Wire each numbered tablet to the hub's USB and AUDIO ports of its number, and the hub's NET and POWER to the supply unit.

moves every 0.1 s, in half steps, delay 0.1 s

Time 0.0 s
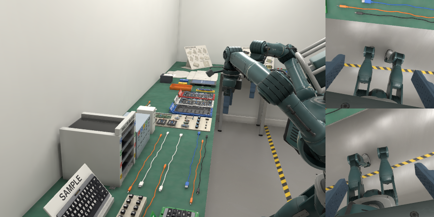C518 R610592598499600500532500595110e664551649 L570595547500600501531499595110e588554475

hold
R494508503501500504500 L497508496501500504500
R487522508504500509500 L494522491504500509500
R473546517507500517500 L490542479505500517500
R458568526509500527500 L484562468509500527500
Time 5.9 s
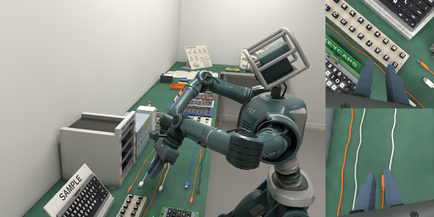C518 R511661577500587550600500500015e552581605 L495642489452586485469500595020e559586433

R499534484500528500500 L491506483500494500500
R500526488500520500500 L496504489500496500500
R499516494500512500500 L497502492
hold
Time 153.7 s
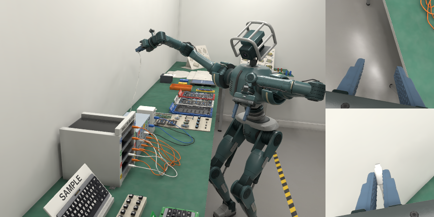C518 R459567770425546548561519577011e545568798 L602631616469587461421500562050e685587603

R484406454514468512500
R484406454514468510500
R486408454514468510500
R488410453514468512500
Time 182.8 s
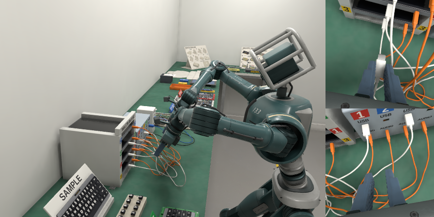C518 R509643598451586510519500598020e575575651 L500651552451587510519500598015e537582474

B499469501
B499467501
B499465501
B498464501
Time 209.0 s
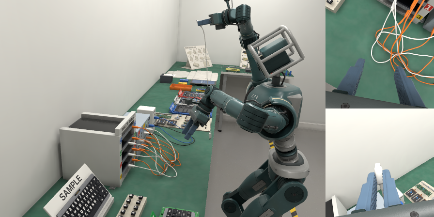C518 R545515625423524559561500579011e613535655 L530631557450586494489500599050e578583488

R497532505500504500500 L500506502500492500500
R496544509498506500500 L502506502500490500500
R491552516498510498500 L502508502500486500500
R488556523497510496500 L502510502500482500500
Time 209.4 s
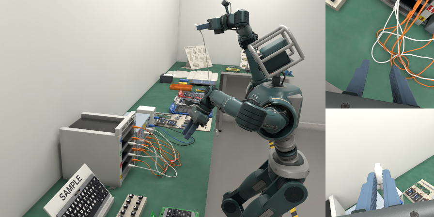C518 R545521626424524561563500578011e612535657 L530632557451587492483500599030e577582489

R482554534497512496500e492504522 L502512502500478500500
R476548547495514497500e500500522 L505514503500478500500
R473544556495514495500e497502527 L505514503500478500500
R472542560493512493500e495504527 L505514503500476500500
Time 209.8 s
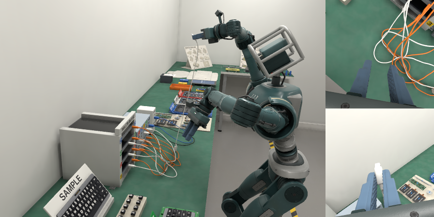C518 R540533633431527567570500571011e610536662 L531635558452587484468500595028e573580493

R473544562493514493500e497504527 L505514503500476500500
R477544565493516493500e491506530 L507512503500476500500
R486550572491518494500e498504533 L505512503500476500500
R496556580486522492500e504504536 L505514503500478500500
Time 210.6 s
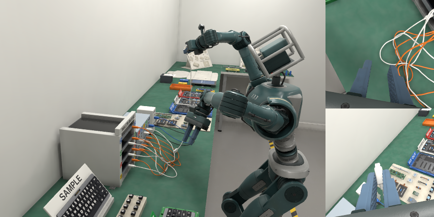C518 R535556665456545578587501549011e609539677 L533641559461587468437500577028e565577504

R523564583482526493500e504516556 L507514503500478500500
R529566582482526493500 L507512503500476500500
R535568579483526495500 L507514505500476500500
R538568574481524497500 L505514505500478500500
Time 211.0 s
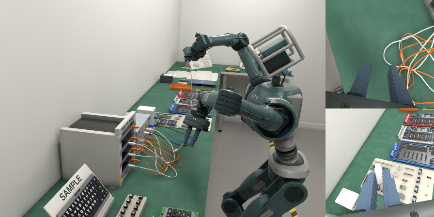C518 R539570684475557579596501530011e610542689 L534644560467587462424500565028e561576509

R540568574481524497500 L505512503500476500500
R542568574483526497500 L507512505500476500500
R540570574483524497500 L507514505500478500500
R539570572481522497500e529534558 L505514505500478500500
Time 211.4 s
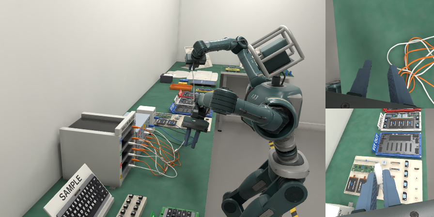C518 R548586701491568573599501511011e614549704 L535647561475587457413500550028e558577513

R541568572484520499500e531544561 L505514505500476500500
R543568569486518499500 L507514505500476500500
R541570570486514501500 L507512505500478500500
R541570570486512501500 L507512505500478500500
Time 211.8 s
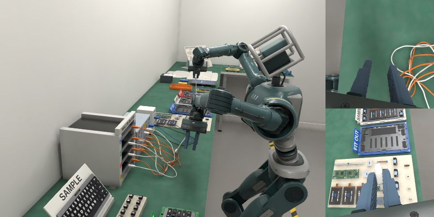C518 R557601717503576564600500495011e620558718 L537650562483587453406500534028e555579517

R543570569486512501500 L505512505500478500500e492500514
R543570568486512501500e548576552 L505512505500480500500
R538562562488510502500e545576545 L505510503500484500500
R532554553490508502500e538564532 L504508501500488500500
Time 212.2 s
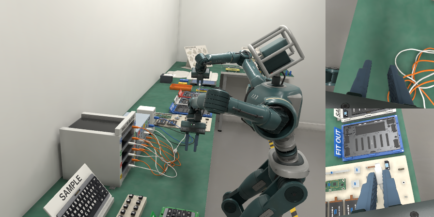C518 R566617732508583555599500486011e631573730 L538652563491587451402500518028e554579520

R523538537492506501500e528550521 L502504500500492500500
R514524524496504501500e519534513 L500502500500496500500
R506510511
hold
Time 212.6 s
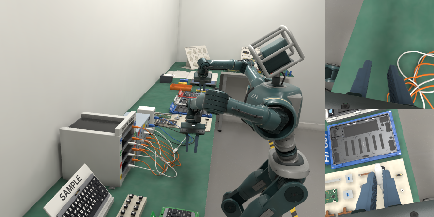C518 R571626741509586549598500481011e637584735 L538654563494586450401500511028e553580521

R500498500
hold
R500500500
hold
L501502504500500500494
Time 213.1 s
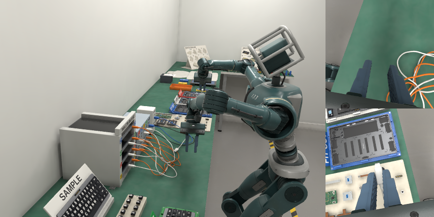C518 R571626742510586549598500481011e638584735 L538654563494586450401500511028e553580521

L497504519500502500500
L493506538500506500500
L487512563500510500500
L484516582500512500500
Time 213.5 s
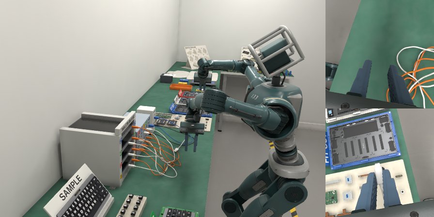C518 R571626742510586550598500481011e637584735 L538654568493586450401500513028e551581525

L480518593500514500500
L479518599502516500500
L481518599502516500500
L481518599502516500500e499516594
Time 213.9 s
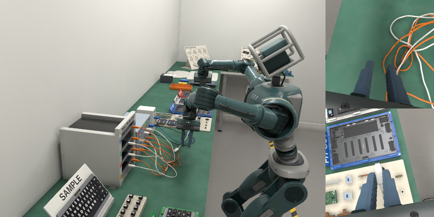C518 R571626742510586550598500481011e637584735 L533658587489586451403500523022e547584544

L479520599502516502500
L480524595500514502500
L481530589500514500500
L483532576500514500500
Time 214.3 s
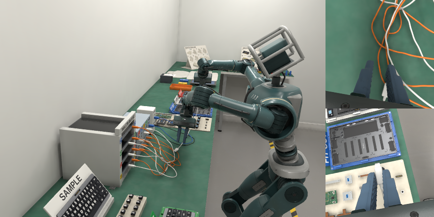C518 R571626742510586550598500481011e637584735 L529663609483586453406500534022e547589565

L489528553502510500500
L493520530502506502500
L496510511
L498502502
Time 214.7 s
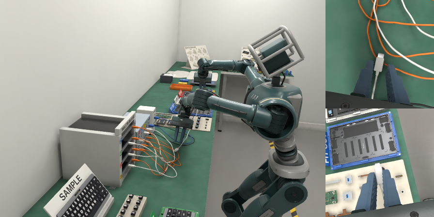C518 R571626742510586550598500481011e637584735 L526668621480587454409500541022e549595577

hold
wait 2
L497512494
L496526489
L496534489
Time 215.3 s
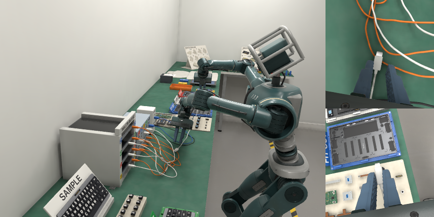C518 R571626742510586549598500481011e637584735 L526670621479587455409500541022e549596577

L496536491502498498500
L499530496
L500520498500500500500
L500510500
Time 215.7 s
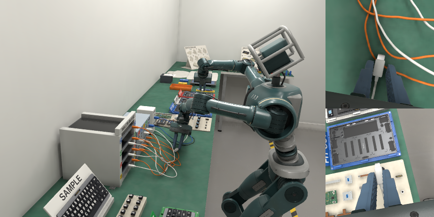C518 R571626742510586549598500481011e637584735 L525677619481587455408501540022e548600576

hold
hold
hold
L500502500
L500504500
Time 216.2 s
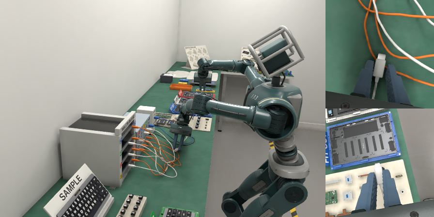C518 R571626742510586549598500481011e637584735 L525678619480587455409500541022e548601576

hold
hold
hold
L500500500500500500478
hold
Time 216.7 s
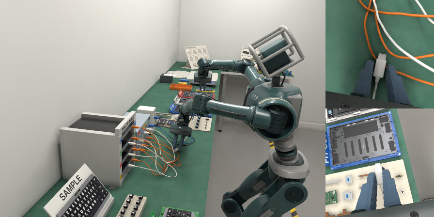C518 R571626742510586549598500481011e637584735 L525679619480587455409500541022e548601576

hold
hold
R497500496 L500496500500502500500
R494502489498494500500 L500488500500506500500
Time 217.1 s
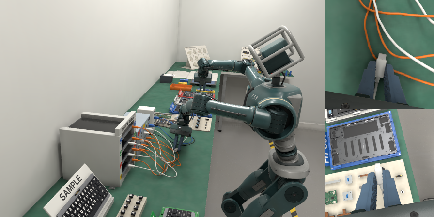C518 R571626742510586549598500481011e637584735 L525679619480587455409500541015e548601576

R485506474498486500500 L498476500500510500500
R476510458500478500500 L496464501500516500500
R468514445500472500500 L492454499500522500500
R462516436500466500500 L487446498500528500500
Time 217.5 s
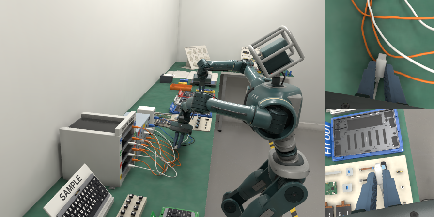C518 R568627736505587550600500491011e635583735 L525674619476587457412500548015e548597574

R459516430498464500500 L481444497500530500500
R459516428498464500500e465476486 L477448496500532500500
R458516426498462500500e462474482 L473452497500532500500
R458516426500462500500 L473454495500532500500
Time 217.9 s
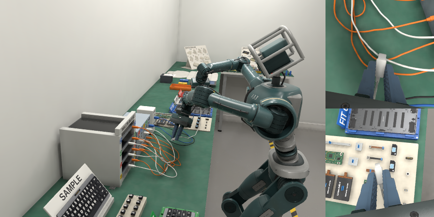C518 R559631721492587549599500517011e628579732 L521662619467587463425500566015e548589569

R459516428500464500500 L472458489500532500500
R461518428498464500500 L471464483500532500500
R458516426498462500500 L471470477500532500500
R458516426498462500500 L472476468500532500500
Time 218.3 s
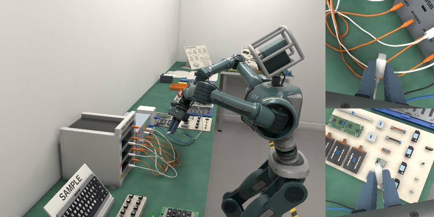C518 R550635705478587545590500544011e619575728 L515653616459587472444500583015e548583561

R460516426498462500500e459486473 L468482467500532500500
R460516426500462500500 L463488474500532500500
R461516428500464502500 L458494483500532500500
R460516426498464500500 L452500492500532500500
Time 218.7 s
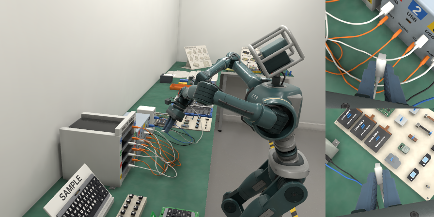C518 R542638688467587537573499568011e609573722 L508649610453587483466500594015e548580548

R460516426498464500500 L447506499500532500500
R460516426500462500500 L448510503500532500500
R460516426500462500500e460500469 L450514505500534502500
R462516426498464500500e461502466 L454518506500534502500
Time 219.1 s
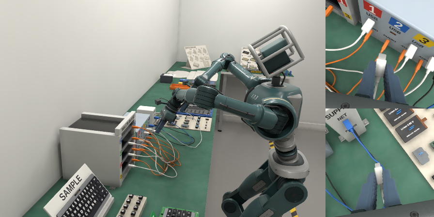C518 R533642672458587526552500586011e599574715 L497650609451587495490500599015e547583543

R465516429498466500500e464506468 L464524504500530500500
R468514437498468500500 L475528507500524500500
R475510450500474500500 L483524505500518500500
R484506466500484502500 L491518504500512500500
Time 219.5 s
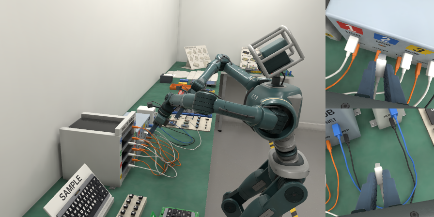C518 R525645656453587514528500596011e591575708 L488655610451587506513500599015e546588540

R491504481500492502500 L496510501500508500500
R497502492498496500500
R500500500
R500500502500500500500
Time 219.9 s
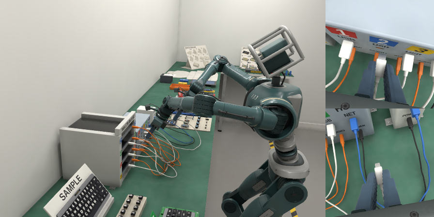C518 R523646651451587509519500598011e588576706 L487657610451587509519500598015e545590540

hold
L500500498
L497500496500500502500
L493500495
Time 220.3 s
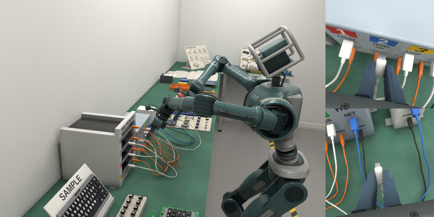C518 R523646651451587509519500598011e588576706 L487657610451587509519500598015e545590540

L491500494500500502500
L489500496
L486500501
L481500506
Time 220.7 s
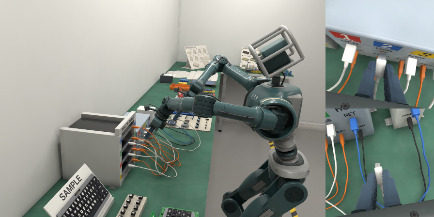C518 R523646651451587509519500598011e588576706 L485657609450586509519500598015e545590539

L477500506500502502500
L472500505e498500513
L469500506503500506500
L467500506
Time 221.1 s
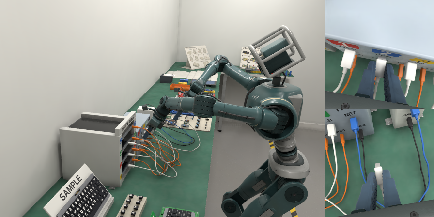C518 R523646651451586509519500598011e588576706 L483657609451587509520501598015e545591541

L474500505
L482500503501500506500
L496500501501500504500
L502500500
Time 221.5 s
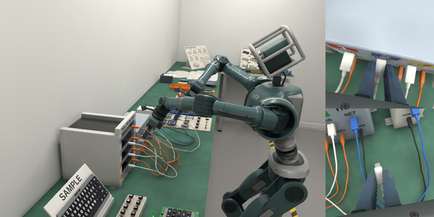C518 R523646651451586509519500598011e588576706 L482657610451587509520501598015e545591542

L502500500
hold
hold
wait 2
L502500500500500500510
